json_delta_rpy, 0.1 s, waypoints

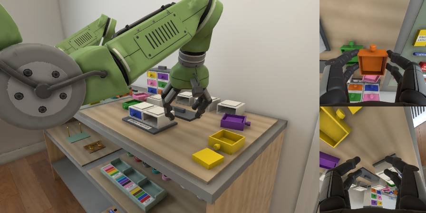R 457 -155 91, 22 30 -93, -80 60 0, 56, tips 18 -36 147, 18 36 147, -18 36 147, -18 -36 147. L 491 230 80, 12 1 -99, -6 100 1, 62, tips 18 39 147, 18 -39 147, -18 -39 147, -18 39 147. Base. Camera 56 -479 275, 66 69 -32, 72 -70 -2

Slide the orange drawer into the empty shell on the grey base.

{"right": {"position": {"x": -17.8, "y": -39.3, "z": -6.8}, "rotation": {"roll": 1.6, "pitch": -1.6, "yaw": 8.7}, "thumb": {"thumb_x": 0.0, "thumb_y": 0.7, "thumb_z": 0.0}, "middle": {"middle_x": 0.0, "middle_y": -0.2, "middle_z": -0.1}, "ring": {"ring_x": 0.0, "ring_y": 0.4, "ring_z": 0.0}}, "left": {"position": {"x": -21.4, "y": -43.8, "z": 7.9}, "rotation": {"roll": -0.3, "pitch": 0.7, "yaw": 0.0}, "grip": 0.38, "thumb": {"thumb_x": 0.0, "thumb_y": -4.6, "thumb_z": -0.6}, "index": {"index_x": 0.0, "index_y": 7.1, "index_z": -0.7}, "middle": {"middle_x": 0.0, "middle_y": 7.7, "middle_z": -0.8}, "ring": {"ring_x": 0.0, "ring_y": -7.5, "ring_z": -0.8}}, "base": {"forward": 0.2, "left": -0.3, "turn_left": -0.1}}
